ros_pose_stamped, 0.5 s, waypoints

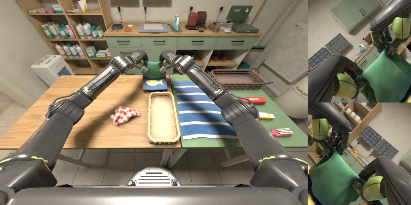R 717 -52 164, 57 19 -80, 70 39 59, 0, tips 20 45 121, 17 62 126, 4 57 125, -13 53 121, -28 55 109. L 717 59 166, 58 -18 -80, -71 37 -60, 1, tips 18 -43 122, 23 -61 127, 3 -58 126, -12 -52 122, -28 -53 110. Base. Head 0 50. Camera 101 0 511, 64 0 -77, 0 -100 0
right_pose: {position: {x: 0.7173, y: -0.0524, z: 0.1636}, orientation: {x: 0.495, y: 0.809, z: 0.242, w: 0.203}}
right_gripper: {position: 0.0000}
right_thumb: {thumb_x: 0.0202, thumb_y: 0.0455, thumb_z: 0.1214}
right_index: {index_x: 0.0169, index_y: 0.0617, index_z: 0.1258}
right_middle: {middle_x: 0.0043, middle_y: 0.0572, middle_z: 0.1250}
right_ring: {ring_x: -0.0129, ring_y: 0.0531, ring_z: 0.1213}
right_little: {little_x: -0.0276, little_y: 0.0545, little_z: 0.1094}
left_pose: {position: {x: 0.7173, y: 0.0591, z: 0.1661}, orientation: {x: -0.505, y: 0.802, z: -0.244, w: 0.206}}
left_gripper: {position: 0.0012}
left_thumb: {thumb_x: 0.0183, thumb_y: -0.0431, thumb_z: 0.1223}
left_index: {index_x: 0.0228, index_y: -0.0607, index_z: 0.1266}
left_middle: {middle_x: 0.0029, middle_y: -0.0580, middle_z: 0.1257}
left_ring: {ring_x: -0.0123, ring_y: -0.0518, ring_z: 0.1223}
left_little: {little_x: -0.0275, little_y: -0.0531, little_z: 0.1096}
base: {forward: 0.0000, left: 0.0000, turn_left: 0.000}
head: {pan: -0.001, tilt: 0.872}

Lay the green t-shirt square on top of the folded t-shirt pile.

right_pose: {position: {x: 0.6597, y: -0.0568, z: 0.1074}, orientation: {x: 0.508, y: 0.816, z: 0.219, w: 0.165}}
right_thumb: {thumb_x: 0.0196, thumb_y: 0.0697, thumb_z: 0.1078}
right_index: {index_x: 0.0194, index_y: 0.0391, index_z: 0.1170}
right_middle: {middle_x: 0.0044, middle_y: 0.0499, middle_z: 0.1208}
right_ring: {ring_x: -0.0129, ring_y: 0.0534, ring_z: 0.1213}
left_pose: {position: {x: 0.6601, y: 0.0549, z: 0.1100}, orientation: {x: -0.515, y: 0.810, z: -0.221, w: 0.170}}
left_gripper: {position: 0.0000}
left_thumb: {thumb_x: 0.0199, thumb_y: -0.0709, thumb_z: 0.1073}
left_index: {index_x: 0.0197, index_y: -0.0386, index_z: 0.1170}
left_middle: {middle_x: 0.0041, middle_y: -0.0473, middle_z: 0.1207}
left_ring: {ring_x: -0.0122, ring_y: -0.0511, ring_z: 0.1220}
left_little: {little_x: -0.0275, little_y: -0.0531, little_z: 0.1097}
